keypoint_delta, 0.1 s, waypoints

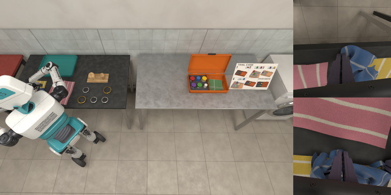R -1157 1517 884, -5 100 7, -3 6 -100, 4. L -1163 1514 754, -11 93 34, -99 -6 -15, 2. Base. Camera 1530, -1 87 48, 100 1 0

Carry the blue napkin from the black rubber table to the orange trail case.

R501502501500500503500500494 L500502501504500500495499498 B500500500
